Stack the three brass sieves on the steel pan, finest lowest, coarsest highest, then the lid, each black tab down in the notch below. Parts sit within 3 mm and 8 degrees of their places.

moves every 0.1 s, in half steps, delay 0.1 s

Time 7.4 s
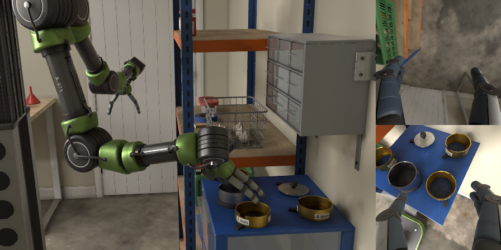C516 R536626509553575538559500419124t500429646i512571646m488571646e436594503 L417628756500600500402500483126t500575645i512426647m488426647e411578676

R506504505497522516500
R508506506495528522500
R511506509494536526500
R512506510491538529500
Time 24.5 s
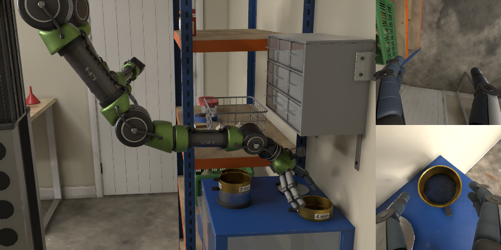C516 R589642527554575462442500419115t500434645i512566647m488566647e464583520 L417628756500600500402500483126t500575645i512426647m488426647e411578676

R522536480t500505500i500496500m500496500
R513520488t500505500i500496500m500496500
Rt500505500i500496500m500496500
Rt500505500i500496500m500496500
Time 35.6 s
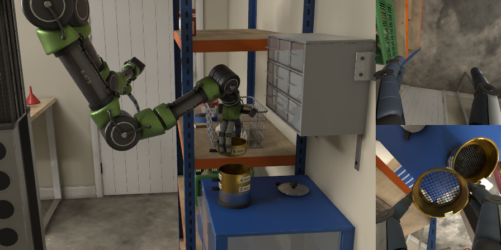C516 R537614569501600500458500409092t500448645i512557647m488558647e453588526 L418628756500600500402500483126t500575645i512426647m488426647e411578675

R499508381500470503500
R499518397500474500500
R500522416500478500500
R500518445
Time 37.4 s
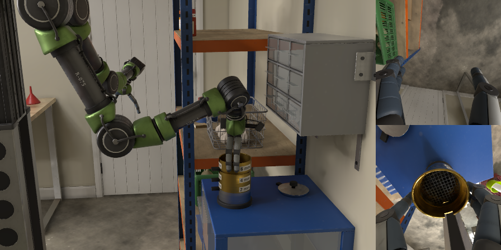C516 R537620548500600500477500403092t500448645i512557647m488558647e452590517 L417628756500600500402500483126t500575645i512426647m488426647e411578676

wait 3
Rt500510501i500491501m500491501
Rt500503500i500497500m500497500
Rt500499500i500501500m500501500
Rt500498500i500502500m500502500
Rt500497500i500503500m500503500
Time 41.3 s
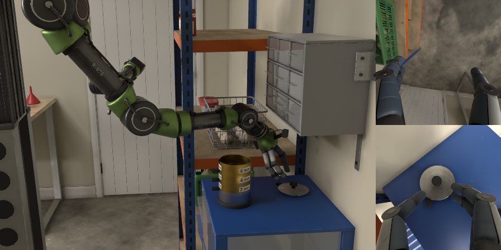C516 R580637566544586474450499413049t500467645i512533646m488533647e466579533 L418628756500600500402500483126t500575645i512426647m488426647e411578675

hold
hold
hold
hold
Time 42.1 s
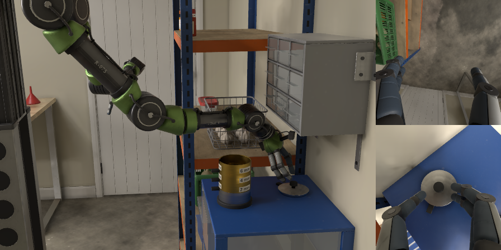C516 R584639565544586475451500413046t500468645i512531646m488532647e470576533 L417628756500600500402500483126t500575645i512426647m488426647e411578675

R516536487t500504500i500495500m500495500
R512526489t500504500i500495500m500495500
R506514492t500504500i500495500m500495500
Rt500504500i500495500m500495500
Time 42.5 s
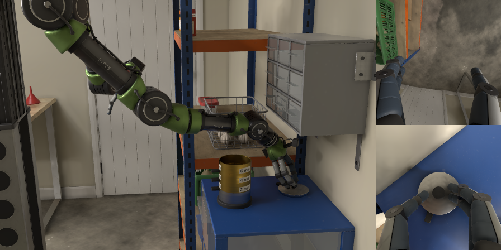C516 R586645564543587475451500413035t500473645i512525646m488526647e475572533 L418628756500600500402500483126t500575645i512426647m488426647e411578675

Rt500504500i500495500m500495500
R497500497t500504500i500495500m500495500
Rt500504500i500495500m500495500
Rt500504500i500495500m500495500
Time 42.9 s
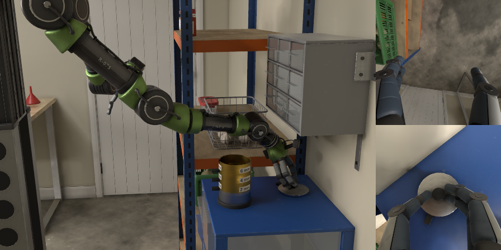C516 R587645563544586475451500413025t500478645i512520646m488520647e475572533 L417628756500600500402500483126t500575645i512426647m488426647e411578675

Rt500504500i500495500m500495500
Rt500504500i500495500m500495500
Rt500499500i500495500m500499499
Rt500501500i500499500m500497499
Rt500506498i500496498m500494498
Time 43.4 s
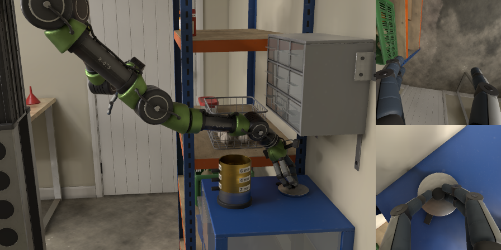C516 R587645563544586475451500413019t500480646i512515647m488518647e476572533 L417628755500600500402500483126t500575645i512426647m488426647e411578675

Rt500512496i500494497m500492498
R497498497t500513495i500493497m500491497
R493488496i500493497m500491497
R485476496
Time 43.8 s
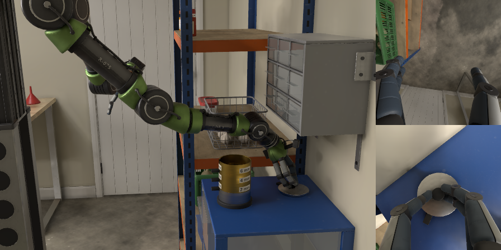C516 R587645564544587475451500413017t500481645i512514646m488517646e476572533 L417628756500600500402500483126t500575645i512426647m488426647e411578675

R464460506500494500500t500508498i500495498m500493498
R439448516500486500500t500507498
R408456532499476502500
R388470542499466502500t500509497i500494498m500492498
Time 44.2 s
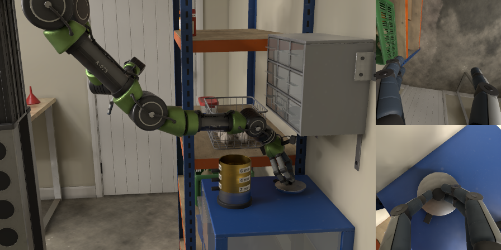C516 R583641564544587476453500412017t500482645i512514646m488517647e470577532 L418628756500600500402500483126t500575645i512426647m488426647e411578675

R379478550499460502500t500510496i500493497m500491497
R384474551500454503500t500511496i500492497m500490497
R397454547499452504500
R412430538499450504500
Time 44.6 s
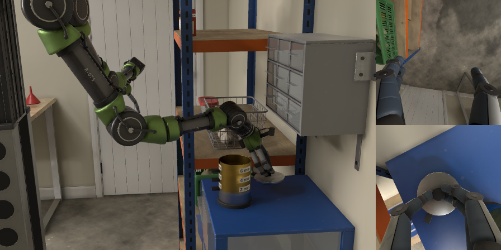C516 R566636572547587484471499404016t500482645i512514646m488517647e455587529 L417628756500600500402500483126t500575645i512426647m488426647e411578675

R431402525499450504500
R447380510499450504500
R460368485499450504500
R467370464499450504500
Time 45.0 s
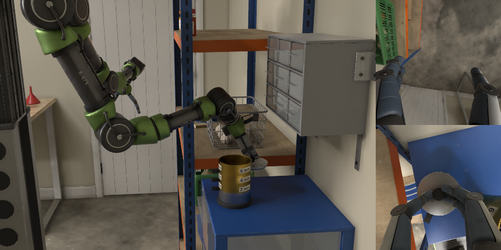C516 R554624578548588496496498400016t500482645i512514646m488517647e449590527 L417628756500600500402500483126t500575645i512426647m488426647e411578675

R471388441499452504500
R468410423497452503500
R462440405497456503500
R456466394497458503500
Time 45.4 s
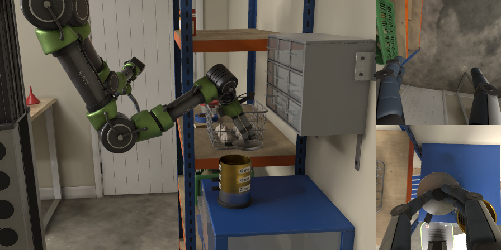C516 R549606571546589508522497403016t500482645i512514646m488517647e451589524 L418628756500600500402500483126t500575645i512426647m488426647e411578675

R452490393499460504500
R450506395499464504500
R454516409500470503500
R461520425500476503500
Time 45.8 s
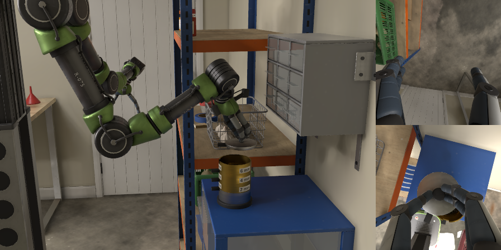C516 R541603556542589517543497410016t500482645i512514646m488517647e449591517 L417628755500600500402500483126t500575645i512426647m488426647e411578676

R473516451
R485508471499492502500
hold
hold
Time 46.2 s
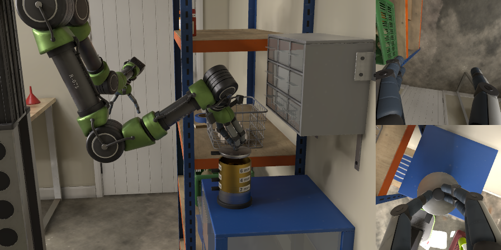C516 R536606547539590521552497415016t500482645i512514646m488517647e446592514 L417628755500600500402500483126t500575645i512426647m488426647e411578676

hold
hold
R497502497
R498506499
R498510499498498499500
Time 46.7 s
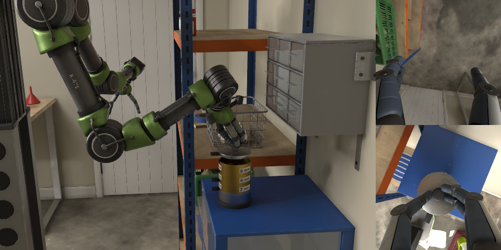C516 R536606547539590521553497415016t500482645i512514646m488517647e446592514 L417628756500600500402500483126t500575645i512426647m488426647e411578676

R501512498
R500514497
R500516497
R498516499
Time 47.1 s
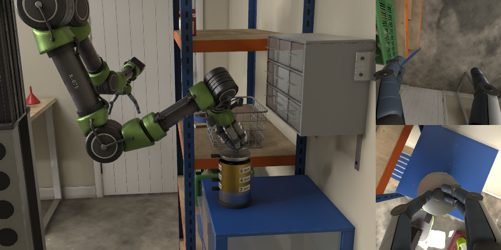C516 R536608547539590520553496415016t500482645i512514646m488517647e445592514 L417628756500600500402500483126t500575645i512426647m488426647e411578676

R498514499
R498514499
R497514497
R497514497
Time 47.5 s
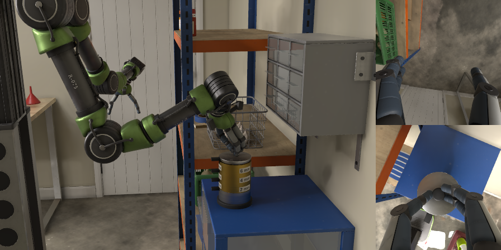C516 R537610547539590520553496416016t500482645i512514646m488517647e445592514 L417628755500600500402500483126t500575645i512426647m488426647e411578676

R497512497
hold
hold
hold
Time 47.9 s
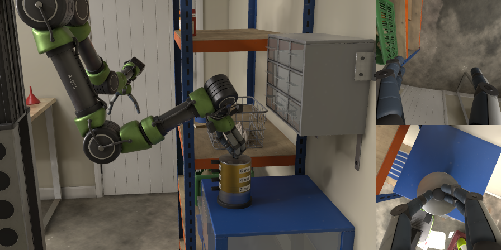C516 R536612547539590520553496415016t500482645i512514646m488517647e444593514 L417628756500600500402500483126t500575645i512426647m488426647e411578676

R500500497t500507498i500495499m500493498
R500496497t500502500i500499500m500498500
R500478497t500499500i500501500m500501500
R500458497500500497500t500498500i500502500m500502500
R490440494501500493500t500497499i500503499m500503499
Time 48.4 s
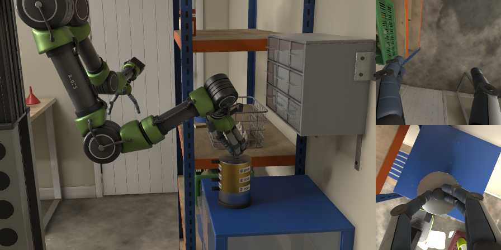C516 R537611547539590520553496415019t500481645i512515647m488518647e444593514 L417628755500600500402500483126t500575645i512426647m488426647e411578676

R474434491503500490500t500494500i500507500m500506500
R450442484506500484500t500486500i500516500m500514499
R430454480507500480500t500482501i500521501m500518500
R414466474508500475500
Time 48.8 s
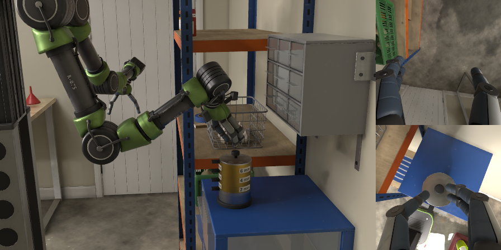C516 R533602546544587522553494415038t500471645i512525646m488527647e443593513 L418628756500600500402500483126t500575645i512426647m488426647e411578676

R404476471508500475500
R401484468508498475500
R402490470508500475500
R412494470507500480500
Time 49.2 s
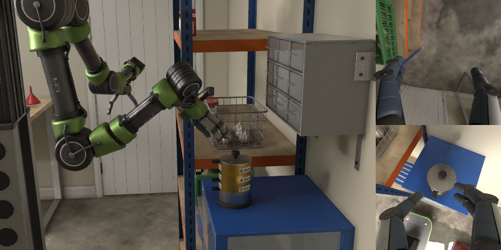C516 R519598542555579525552490415061t500460646i512538647m488538647e426597512 L417628755500600500402500483126t500575645i512426647m488426647e411578676

R427496475504500483500
R450498481
R472500489502500494500
hold
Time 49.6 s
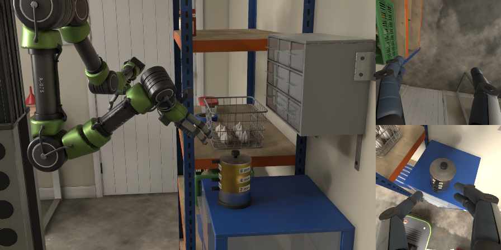C516 R508597539562574527551488415061t500460646i512538647m488538647e409597512 L417628756500600500402500483126t500575645i512426647m488426647e411578676

hold
hold
hold
hold
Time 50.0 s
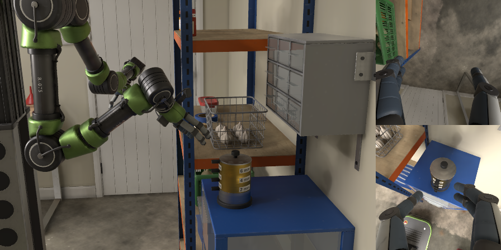C516 R508597539563573527551488415061t500460646i512538647m488538647e407597512 L418628756500600500402500483126t500575645i512426647m488426647e411578676

hold
hold
R498500496
hold
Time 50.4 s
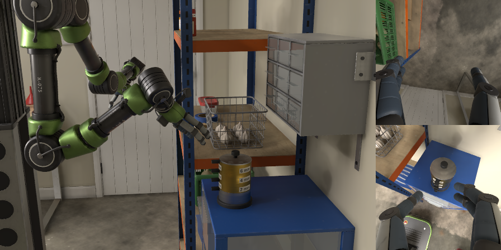C516 R507597539563573527551488415061t500460646i512538647m488538647e407597512 L417628756500600500402500483126t500575645i512426647m488426647e411578676

hold
R497500497
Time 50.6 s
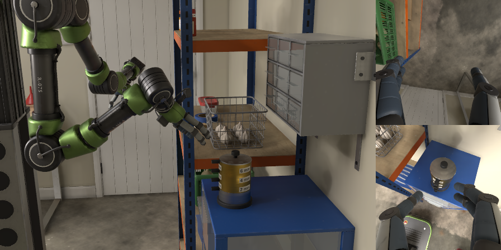C516 R508597538563573527551488415061t500460646i512538647m488538647e407597512 L417628755500600500402500483126t500575645i512426647m488426647e411578676

hold
hold
hold
hold
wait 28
done
